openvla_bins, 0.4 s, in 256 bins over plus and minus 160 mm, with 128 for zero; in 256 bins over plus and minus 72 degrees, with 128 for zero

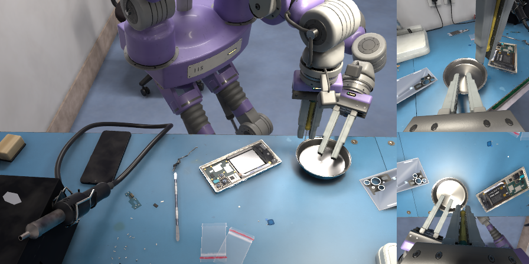R 219 0 728, 6 71 70, -98 -9 18, 11. L 273 41 753, -43 89 -15, -84 -33 42, 16. Camera 1365, -7 -71 -70

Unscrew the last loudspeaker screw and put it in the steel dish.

158 140 121 130 151 151 0 128 128 128 128 128 128 52
